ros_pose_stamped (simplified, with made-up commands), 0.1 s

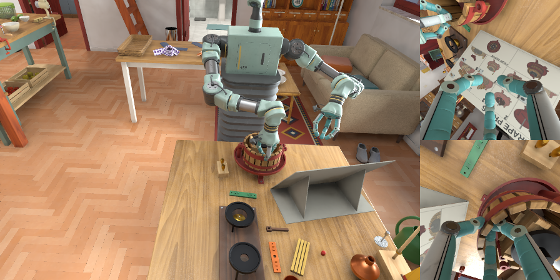R 528 60 155, 0 1 -100, -100 -2 0, 5, tips 0 -17 146, 4 5 145, -6 5 144. L 490 302 259, 56 -33 -76, -66 38 -65, 30, tips 0 23 146, 20 -12 147, -20 -12 146. Base. Camera 1449 -179 940, -79 -2 -61, -4 100 3
right_pose: {position: {x: 0.5276, y: 0.0596, z: 0.1553}, orientation: {x: -0.712, y: 0.702, z: 0.003, w: 0.001}}
right_gripper: {position: 0.0048}
right_thumb: {thumb_x: 0.0000, thumb_y: -0.0173, thumb_z: 0.1457}
right_index: {index_x: 0.0036, index_y: 0.0047, index_z: 0.1454}
right_middle: {middle_x: -0.0064, middle_y: 0.0047, middle_z: 0.1445}
left_pose: {position: {x: 0.4904, y: 0.3015, z: 0.2585}, orientation: {x: -0.468, y: 0.814, z: -0.299, w: 0.171}}
left_gripper: {position: 0.0300}
left_thumb: {thumb_x: 0.0000, thumb_y: 0.0228, thumb_z: 0.1464}
left_index: {index_x: 0.0196, index_y: -0.0116, index_z: 0.1471}
left_middle: {middle_x: -0.0201, middle_y: -0.0120, middle_z: 0.1464}
base: {forward: 0.0000, left: 0.0000, turn_left: 0.000}

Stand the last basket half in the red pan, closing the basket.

right_pose: {position: {x: 0.5265, y: 0.0601, z: 0.1452}, orientation: {x: -0.717, y: 0.697, z: 0.012, w: -0.014}}
right_gripper: {position: 0.0218}
right_thumb: {thumb_x: 0.0000, thumb_y: 0.0081, thumb_z: 0.1308}
right_index: {index_x: -0.0232, index_y: -0.0127, index_z: 0.1194}
right_middle: {middle_x: 0.0200, middle_y: -0.0116, middle_z: 0.1211}
left_pose: {position: {x: 0.4902, y: 0.3014, z: 0.2587}, orientation: {x: -0.468, y: 0.814, z: -0.299, w: 0.171}}
left_thumb: {thumb_x: 0.0000, thumb_y: 0.0226, thumb_z: 0.1462}
left_index: {index_x: 0.0195, index_y: -0.0116, index_z: 0.1471}
left_middle: {middle_x: -0.0202, middle_y: -0.0120, middle_z: 0.1465}
